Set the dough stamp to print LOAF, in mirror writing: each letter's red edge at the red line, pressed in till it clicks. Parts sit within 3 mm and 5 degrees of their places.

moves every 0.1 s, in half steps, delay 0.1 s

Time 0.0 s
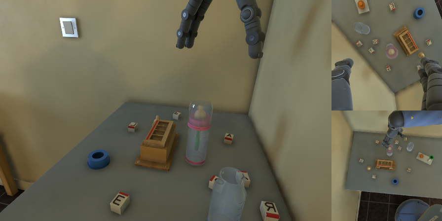C524 R525507355501600500436500577152t500408677i515590678m485590678e500407248

R496496500
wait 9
B499501504
B497504516
B493507531
B490511545
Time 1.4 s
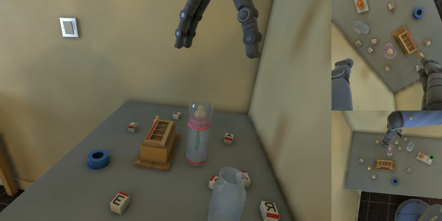C524 R522508361500600500433500575152t500408677i515590678m485590678e500407256

B487514557
B485515566
B483516571
R500498496 B483517572
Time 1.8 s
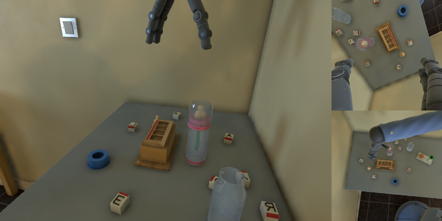C524 R498507393501600500421500562152t500408677i515590678m485590678e495407288

B484517571
B486515566
B487513558
B490511545
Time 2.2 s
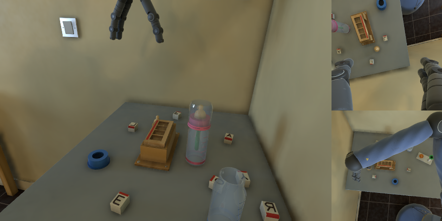C524 R465507425501600500411501545152t500408677i515590678m485590678e484407320

B493508530
B497504515
hold
hold
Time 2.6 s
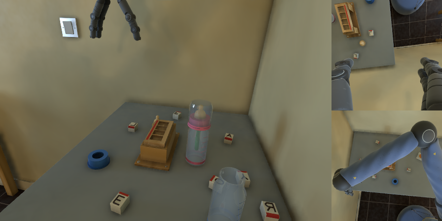C524 R451507434501600500407501538152t500408677i515590678m485590678e479407329

hold
hold
R519506488500498500500t500502500i500498500m500498500e498490486
R547518475500494500500t500511500i500489500m500489500e505490469
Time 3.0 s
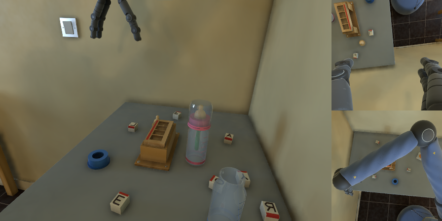C524 R451508434500600500407500538152t500408677i515590678m485590678e479406328

R576532461500474500500t500512500i500488500m500488500e523508457
R593544453500452500500t500510499i500489499m500489499e535526454
R601546452502444500500t500508499i500490499m500490499e537530452
R599544453502446500500t500507500i500489500m500489500e533530452
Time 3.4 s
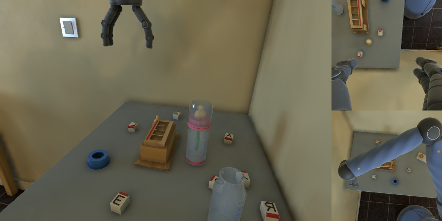C524 R469516426500600500401500514133t500421677i515576678m485576678e485409317

R599540453500452498500t500506500i500488500m500488500e531530456
R599540451500456498500t500506500i500487500m500487500
R601538450500458498500t500507500i500488500m500488500
R603538450502460498500t500508500i500488500m500488500
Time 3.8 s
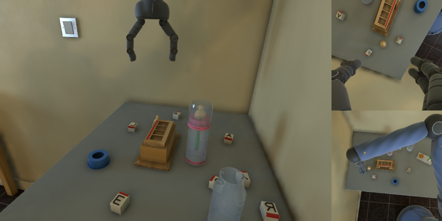C524 R491526416499600500402499479109t500430677i515561678m485561678e491414307

R605538450502462498500t500509500i500488500m500488500
R603538450500464498500t500509500i500488497m500488497e523532471
R601538452500464498500t500509500i500488491m500488491
R601542450500462498500t500510500i500487485m500487485
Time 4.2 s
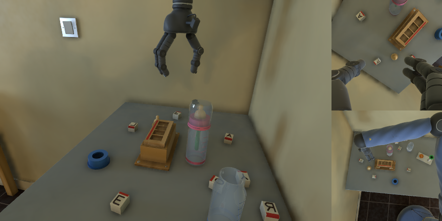C524 R515534406499600500412499452084t500440677i515547676m485547676e495420300

R599544453502462498500t500510500i500489486m500489486
R597546453502462498500t500511496i500496493m500496493
R593552453500460496500t500512489i500497496m500497496
R590562458500458496500t500512485i500499498m500499498e517536508
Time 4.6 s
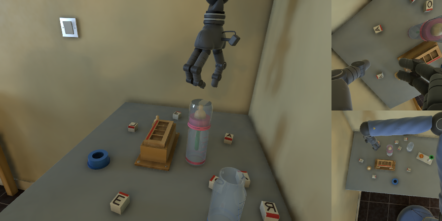C524 R537545396499600501429500429059t500453675i515534662m485534662e498425297

R578578463502456498500t500510488i500501500m500501500
R565592469502458498500t500509498i500495498m500495498
R540600479502468498500t500497503i500500499m500500499
R517600488500480498500t500499498i500500499m500500499
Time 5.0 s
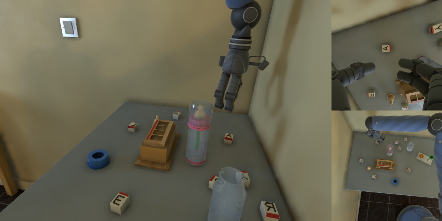C524 R552560390499600500451500413046t500465662i515533661m485533661e501431299

R502584496t500502497i500497499m500497499
R498562498t500512494i500491497m500491497
R496530498t500500498i500500501m500500501
Rt500498498i500504501m500504501e506522501
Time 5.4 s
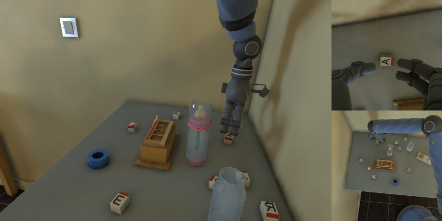C524 R555580388499600499459499409034t500470660i515527658m485527658e503439304

R496494500502500498500i500506502m500506502
hold
Rt500499500
hold
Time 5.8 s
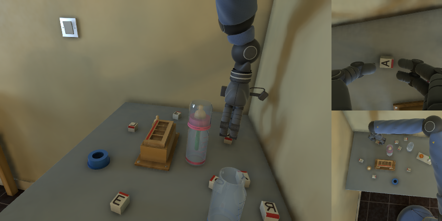C524 R555580388500600500459500409044t500466658i515533660m485533660e504440303

hold
R496494500
R494492501
hold
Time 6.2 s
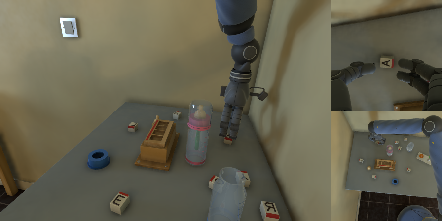C524 R554580388500600500459500409045t500465659i515533660m485533660e504440303

hold
hold
R498514496
R500528496
R502530496
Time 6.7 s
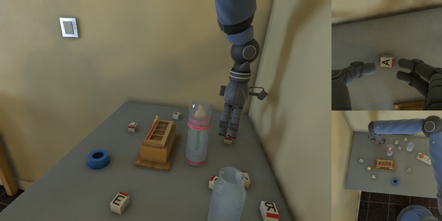C524 R554581388500600500459500409045t500465659i515533660m485533660e504441303

R502522496500502500500
hold
R498498498
hold
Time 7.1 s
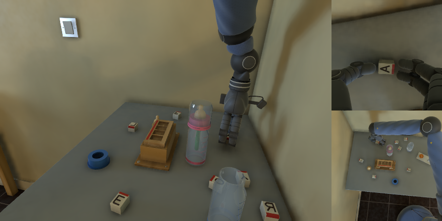C524 R555587388500600500459500409045t500465659i515533660m485533660e505443304

hold
Rt500502500i500496500m500496500
Rt500503500i500495500m500495500
Rt500506500i500495500m500495500
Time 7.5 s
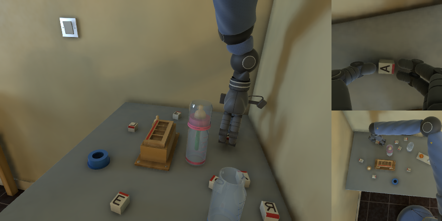C524 R555587388500600500459500409042t500466659i515531660m485531660e505444304

Rt500506500i500495500m500495500
Ri500495500m500495500
Rt500503500i500495500m500495500
Rt500498500i500499500m500499500
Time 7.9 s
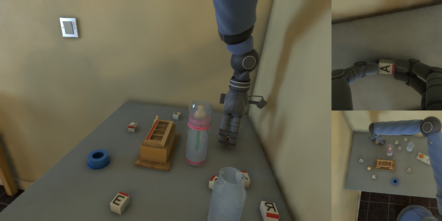C524 R555587388500600500459500409031t500472659i515525660m485525660e505443304

Rt500506496i500495497m500495497
Rt500515492i500488494m500488494
Rt500521489i500484492m500484492
R496492500t500519490
R490468503500508500500t500520490i500483493m500483493
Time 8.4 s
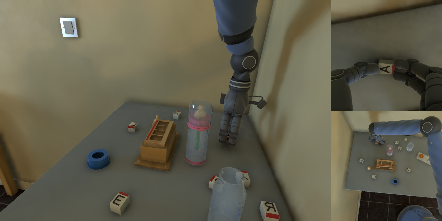C524 R555587388500600500459500409027t500474657i515523659m485523659e505443304

R479442510500518500500
R448422524500538500500
R419418531498556500500i500483492
R397424530498566500500
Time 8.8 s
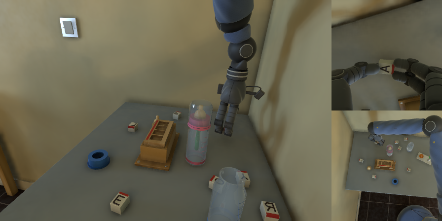C524 R548575391500600501441501419027t500474658i515523659m485523659e503437300

R386434521498566500500e501494474
R382446503498564502500e504500467
R378454490498566502500e504502461
R376464472498568502500
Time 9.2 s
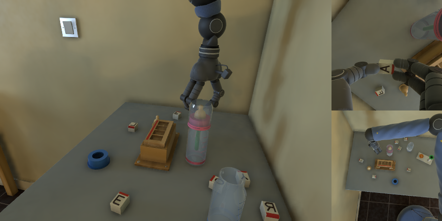C524 R525562394501600501411501455027t500474658i515523659m485523659e503435292

R378474457498568502500
R391492444498568502500
R409510440498566502500e508522447
R440532452498548502500e505512469
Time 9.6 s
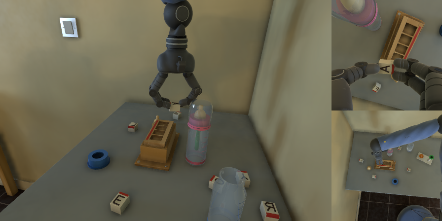C524 R503558386501600501400501497027t500474658i515523659m485523659e504438282

R469542473498524502500e503508494
R487528489498508502500e504510502
Re504508498
hold
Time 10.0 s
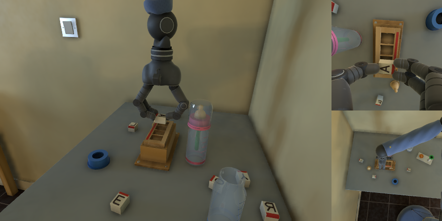C524 R496566380500600500402500520027t500474658i515523659m485523659e505439279

R496496498
R496500498
R498508498500500496500
R498516498501498494500
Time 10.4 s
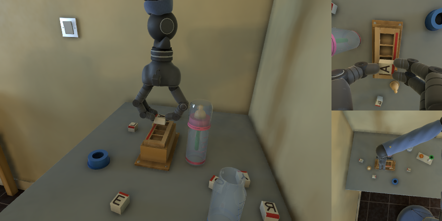C524 R495566379500600500402500520027t500474658i515523659m485523659e505439279

R498518498
R498516496
R500510496
R502504498
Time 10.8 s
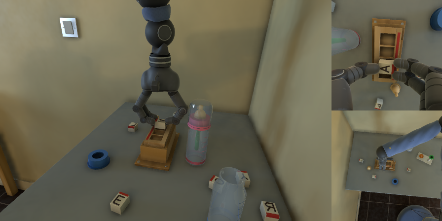C524 R496570379503600500402502519027t500474658i515523659m485523659e505441280

R500502500500500498500
R496506500
R496512500
R496516498
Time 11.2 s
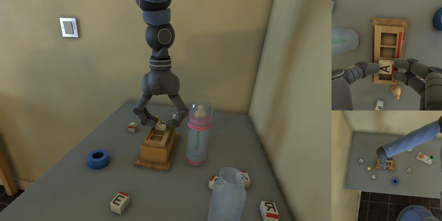C524 R496572379503600500402503519027t500474658i515523659m485523659e505441281

R498522498
R498528498
R498528498
hold
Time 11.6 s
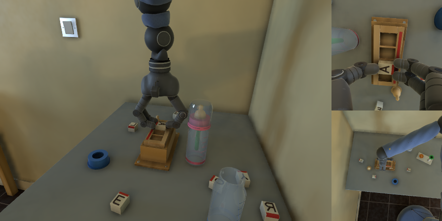C524 R496573379504600501402504519027t500473657i515523658m485522658e506441282

hold
R500508498t500511496i500491497m500491497
R500494498t500500501i500499500m500499500
R498490498t500498500i500501500m500501500
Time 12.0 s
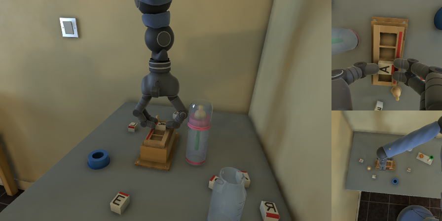C524 R496573379503600501402503519028t500472657i515523658m485523658e505441281

R496486498500498500500t500497500i500502500m500502500
R498464504500490500500t500496500i500503500m500503500
R502444518500478500500t500494500i500507500m500507500
R514450555498452502500t500496501i500507501m500507501e487466548
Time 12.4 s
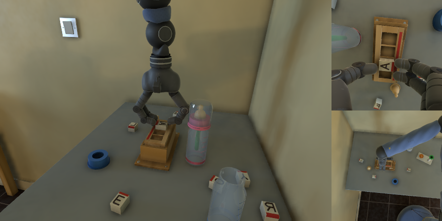C524 R497567381503600501401503511037t500468657i515527658m485527658e504437281

R524474590498430502500i500506501m500506501e482462595
R533496617498420502500t500500501i500503501e478464625
R536508625500422500500i500502501m500502501e475476636
R538518626500422500500e472490640
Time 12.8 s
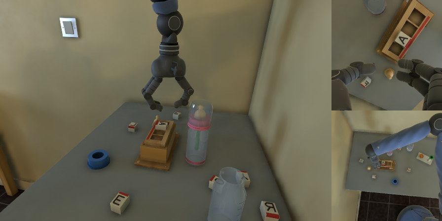C524 R503565404501600500409501459044t500465658i515532659m485532659e499429305

R538526623502424500500
R535538613502424500500
R529548597502428500500
R517556562502450502500
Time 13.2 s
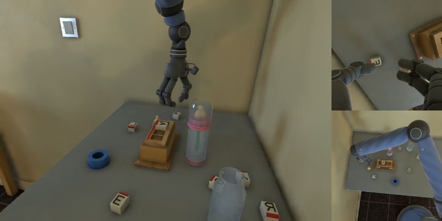C524 R510571425500600499439499421045t500466658i515533660m485533660e493429327

R507554527504474500500
R502534504504490500500
hold
hold
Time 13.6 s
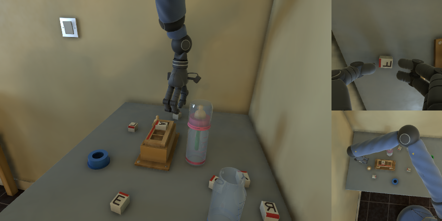C524 R512581432499600500455499411045t500466658i515533660m485533660e490434339

hold
R500512500
R500528500
R500530500500502498500
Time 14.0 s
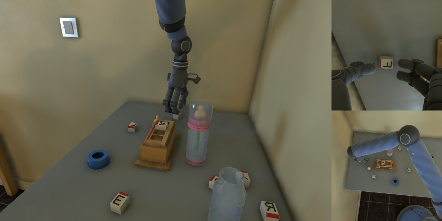C524 R512583432500600500455500411045t500466658i515533660m485533660e491436340

R500522500
R498508498502500498500
hold
R498496498
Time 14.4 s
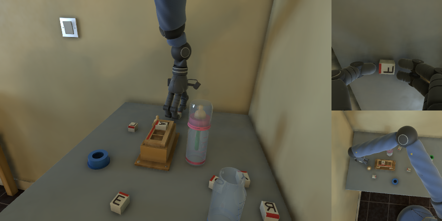C524 R512587432501600500455501411045t500466658i515533660m485533660e491437341

hold
Rt500506500i500496500m500496500
Ri500495500m500495500
Rt500506500m500495500
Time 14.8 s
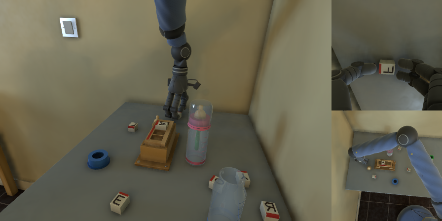C524 R512587432501600500455501411040t500468658i515531660m485531660e491437341

Ri500495500m500495500
Rt500502500i500495500m500495500
Rt500502500m500495500
Rt500498500i500501500m500499500
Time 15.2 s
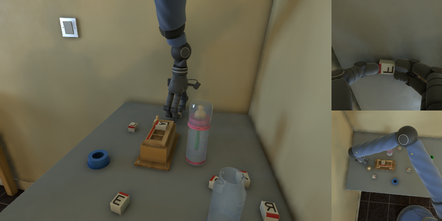C524 R512587432501600500455501411031t500472659i515525660m485525660e491437341

Rt500506497i500495498m500494498
Rt500514492i500488494m500488494
Rt500520489i500483492m500483492
R496492498500498500500
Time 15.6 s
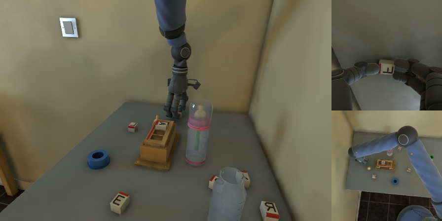C524 R512587432501600500455501411027t500474657i515524659m485524659e491437341

R495470494500492500500t500520490i500483493m500483492
R494444487500480500500t500521490e496474484
R488428469500456500500e494454466
R480426448500434500500
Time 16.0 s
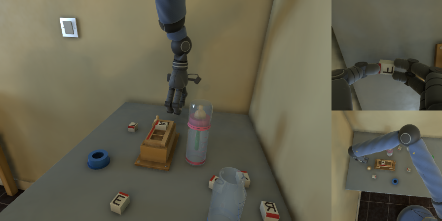C524 R512580430500600501465501406027t500474658i515524659m485523659e491433338

R476432430500424500500e495444440
R473438419500420500500e507460421
R472448411498420500500e507464417
R470452411498422500500
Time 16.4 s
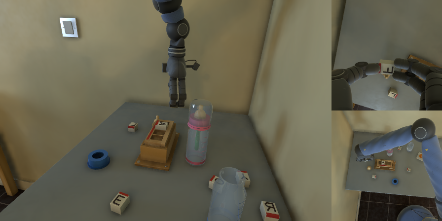C524 R506565413501600501528501404027t500474658i515524659m485523659e490418318

R470460415498424500500
R470468417498422500500
R473478423498422502500
R476488432498422502500
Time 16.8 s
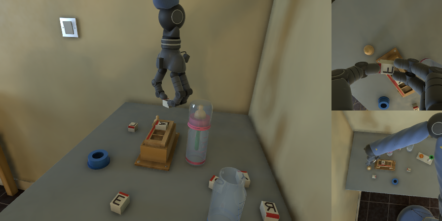C524 R501559395500600501575500434027t500474658i515524659m485523659e487408304

R482502448500424500500
R486516461500432500500
R491530477498454500500
R495536491498476500500
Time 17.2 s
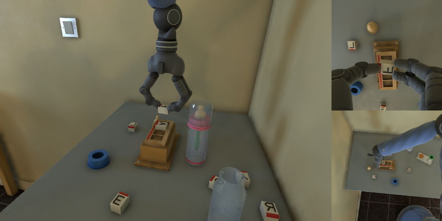C524 R498561387500600501596500473027t500474658i515524659m485523659e486405300

R498526496
R498506498500498500500
R496496498
hold
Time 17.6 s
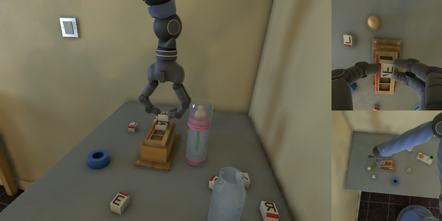C524 R499566386500600500598500480027t500474658i515524659m485523659e486407302

hold
hold
R502498502502496502500
R502498504505494506500
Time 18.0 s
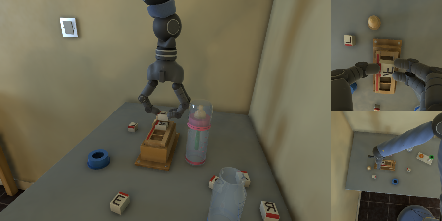C524 R498566386500600501598500480027t500474658i515524659m485523659e486407302

R500506504
R498514500500498502500e515522504
R498516500
R498514498
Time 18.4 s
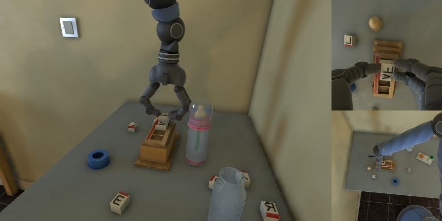C524 R499569387497600502598503483027t500474658i515524659m485523659e489410302

R494508499
R490504499
R492504499
R498506500
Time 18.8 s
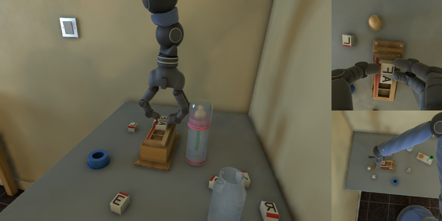C524 R498571387497600502598503483027t500474658i515524659m485523659e489411303

R500512500
R498518498
R498522498
R498528498
